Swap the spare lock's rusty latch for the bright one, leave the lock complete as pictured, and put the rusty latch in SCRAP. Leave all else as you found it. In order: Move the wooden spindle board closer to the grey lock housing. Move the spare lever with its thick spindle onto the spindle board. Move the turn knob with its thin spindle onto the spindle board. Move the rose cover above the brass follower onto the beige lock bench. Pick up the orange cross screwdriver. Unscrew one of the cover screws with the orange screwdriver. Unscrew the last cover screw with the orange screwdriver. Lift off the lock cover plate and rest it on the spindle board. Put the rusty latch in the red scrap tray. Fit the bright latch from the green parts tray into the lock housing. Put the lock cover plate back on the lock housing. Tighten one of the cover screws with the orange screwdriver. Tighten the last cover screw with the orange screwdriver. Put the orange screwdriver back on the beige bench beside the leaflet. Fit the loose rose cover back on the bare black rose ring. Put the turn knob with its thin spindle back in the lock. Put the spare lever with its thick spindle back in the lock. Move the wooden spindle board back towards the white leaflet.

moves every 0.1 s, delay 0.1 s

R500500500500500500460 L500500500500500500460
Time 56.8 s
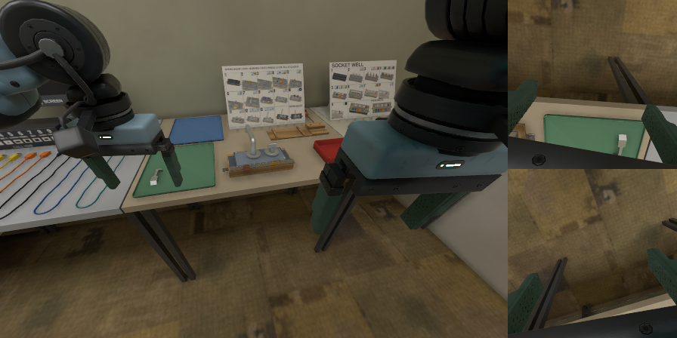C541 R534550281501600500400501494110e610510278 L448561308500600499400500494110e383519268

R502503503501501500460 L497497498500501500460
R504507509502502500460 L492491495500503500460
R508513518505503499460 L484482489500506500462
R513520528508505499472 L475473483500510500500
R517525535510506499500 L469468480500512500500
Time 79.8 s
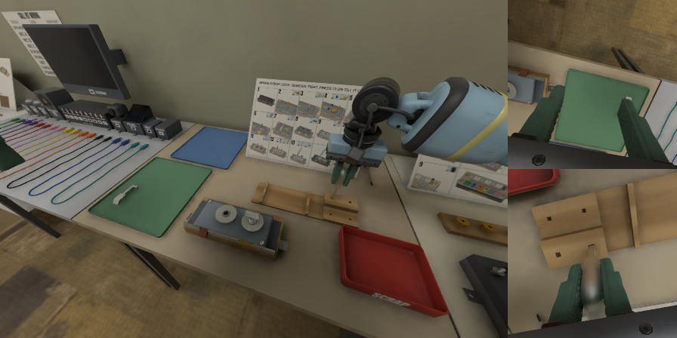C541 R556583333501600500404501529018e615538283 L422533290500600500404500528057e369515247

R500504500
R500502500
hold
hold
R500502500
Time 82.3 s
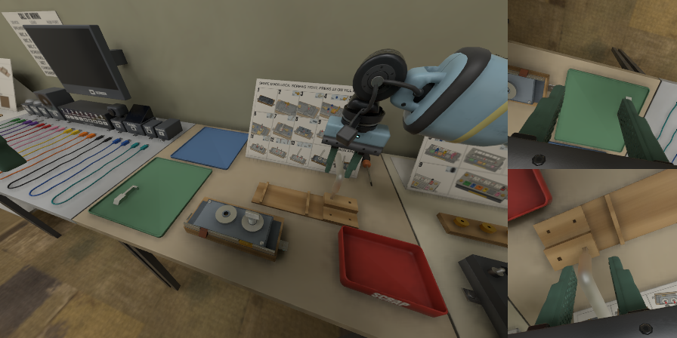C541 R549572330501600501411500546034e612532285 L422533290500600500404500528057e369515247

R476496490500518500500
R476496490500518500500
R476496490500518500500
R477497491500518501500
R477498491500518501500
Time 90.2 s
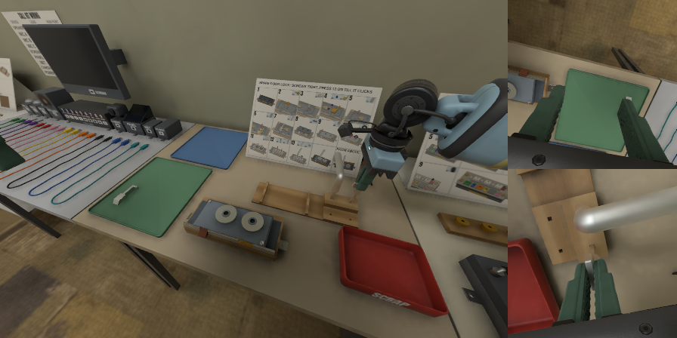C541 R569584329500600501530499595007e624536275 L422533290500600500404500528057e369515247

Re500500500
hold
hold
R500503500
R500505500
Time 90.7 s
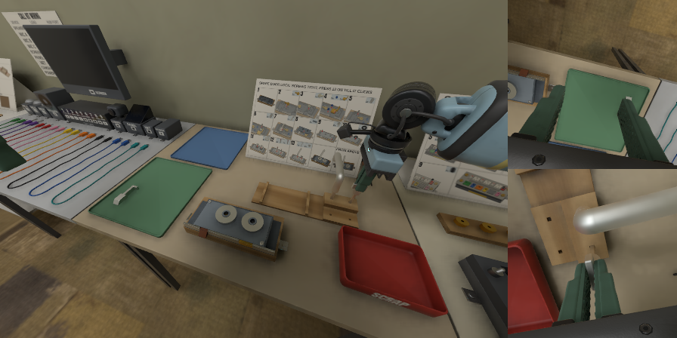C541 R569584329500600501530499595007e624536275 L422533290500600500404500528057e369515247

R500506500
R500505500500500500516
R500503500
hold
hold
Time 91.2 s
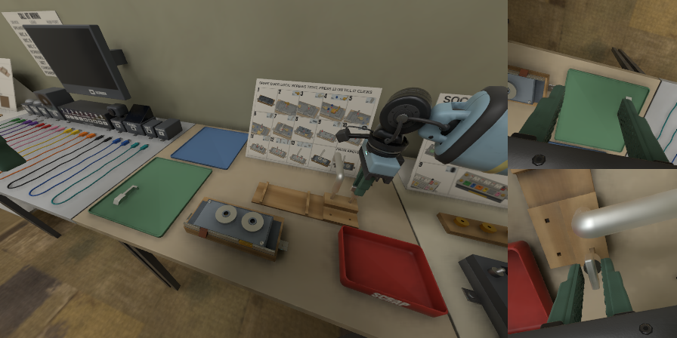C541 R569587329500600501530499595023e624537275 L422533290500600500404500528057e369515247

hold
hold
R500493500
R499485500500500500540
R496476499500500500540
R492470498500500500540
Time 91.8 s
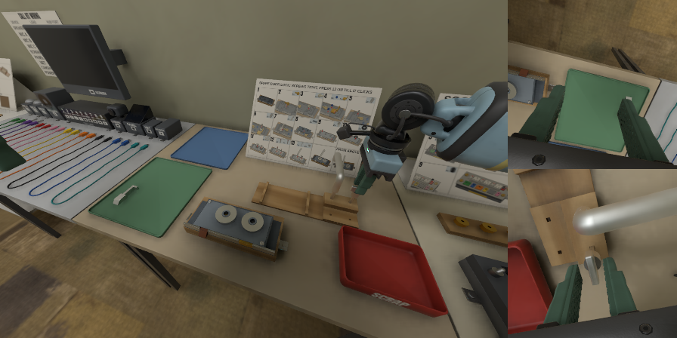C541 R568584329500600501530499595031e624536275 L422533290500600500404500528057e369515247

R484466497500500500529
R474465496
R465470494
R458476493500499500500e475481516
R454484492
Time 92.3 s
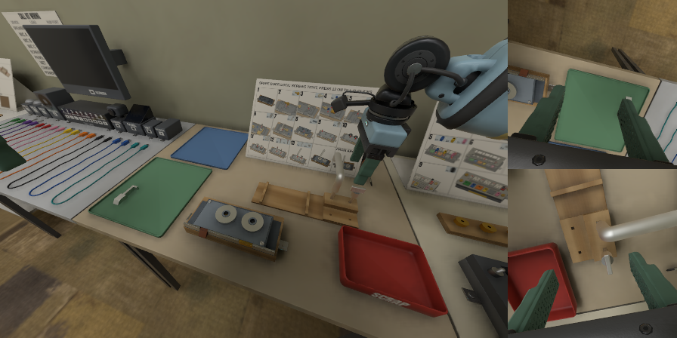C541 R557567327500600501530499595074e617528280 L422533290500600500404500528057e369515247

R452490492
R451495492
R450498492
R450500491
R450500491e464491513
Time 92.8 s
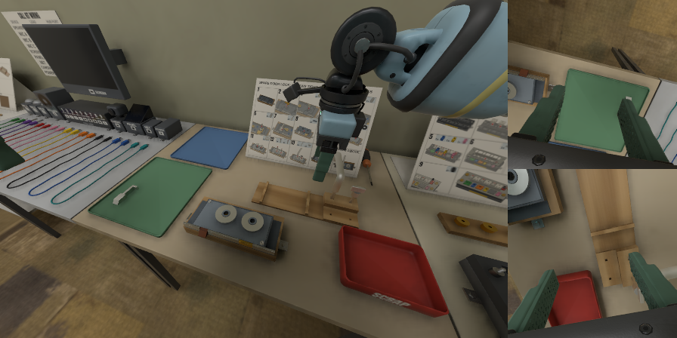C541 R531561322500600501530499596074e600522289 L422533290500600500404500528057e369515247

R450501492
R451503492
R452509492
R453515492
R456522492
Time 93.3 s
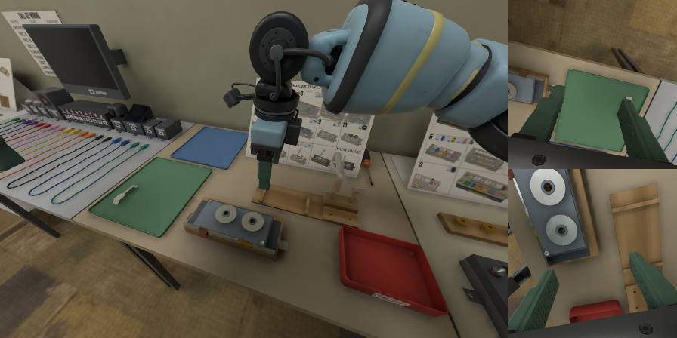C541 R504563318500600501529499596074e579519296 L422533290500600500404500528057e369515247

R460529493
R466534494
R472535495
R481527497
R489518498e490506501
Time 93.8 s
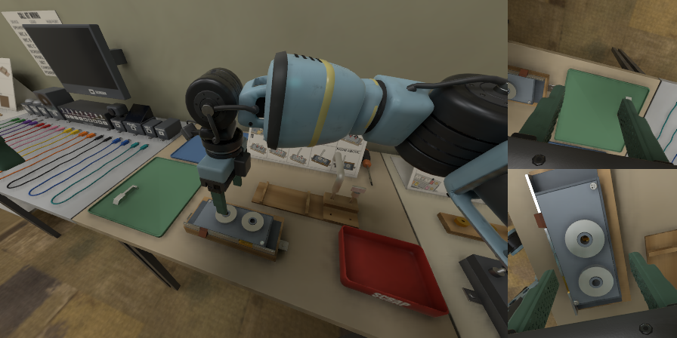C541 R484579314500600501529499596074e561526299 L422533290500600500404500528057e369515247

R495509499
hold
hold
hold
R501505500499500500500
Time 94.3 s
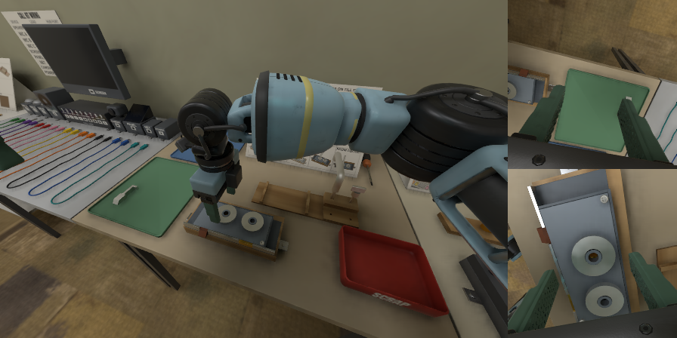C541 R481584313500600501529499596074e558528299 L422533290500600500404500528057e369515247

R501511500
R500516501
R500519501
R500517500
R500512500
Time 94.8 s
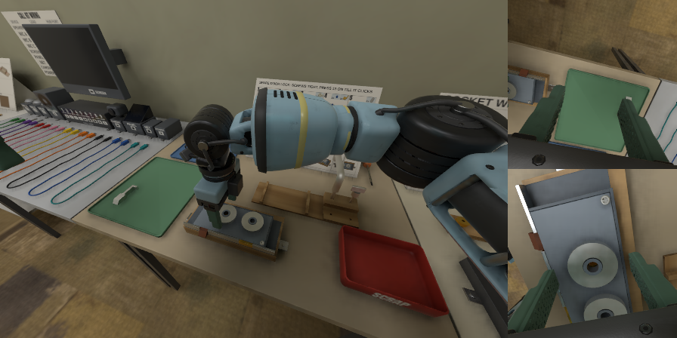C541 R481591313500600500529500596074e558531300 L422533290500600500404500528057e369515247

R500506500
R500503500
hold
hold
R500500500500500500473
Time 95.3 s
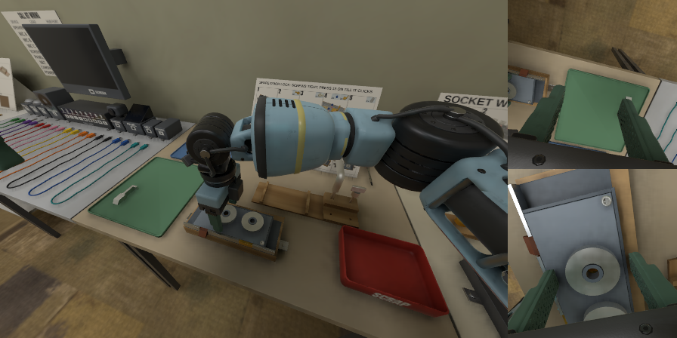C541 R481593313500600501529499596074e558533300 L422533290500600500404500528057e369515247

hold
hold
hold
hold
hold
R500494500
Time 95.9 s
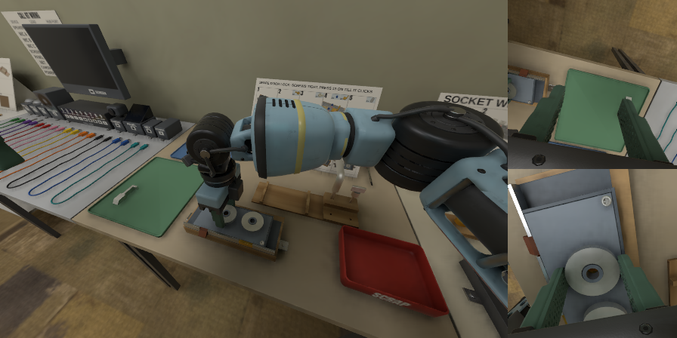C541 R481593313500600501529499596053e558533300 L422533290500600500404500528057e369515247

R501488500
R505481498
R512478496
R525482491
R539490486
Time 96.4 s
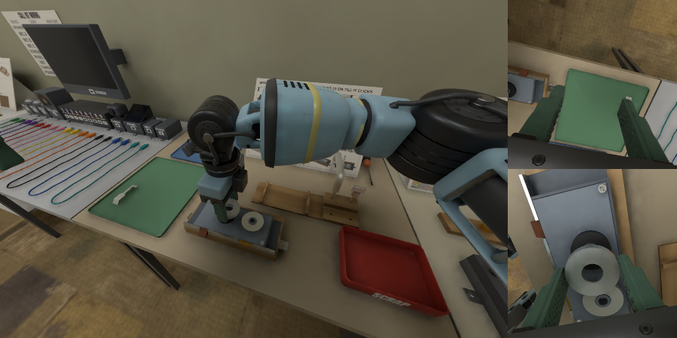C541 R485585312500600501529499596053e561529300 L422533290500600500404500528057e370515247

R547495483e549493494
R549498482
R550500481
R549502482
R549508482
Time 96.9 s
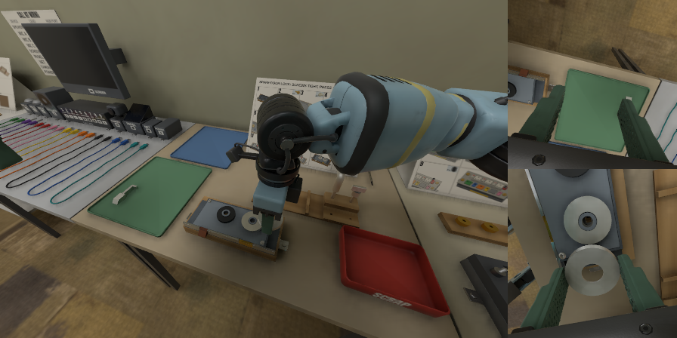C541 R511583303500600501529499596053e586526296 L422532290500600500404500529057e370514247

R547516483
R538527486e537513484
R529536489e526517488
R518536493e516518492
R509530496
